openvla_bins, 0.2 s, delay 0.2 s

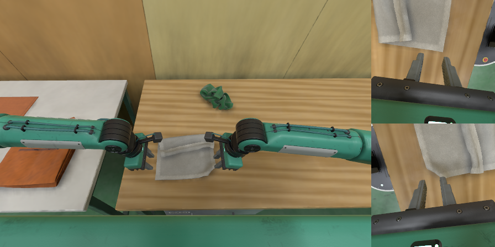R 118 140 604, -26 52 81, 0 -84 54, 26. L -132 141 604, 25 52 81, 0 84 -54, 35. Base. Head 0 52. Camera 1497, 0 -61 -79

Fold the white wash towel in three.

128 129 129 128 128 128 60 128 129 129 128 128 128 82 128 128 128 128 128
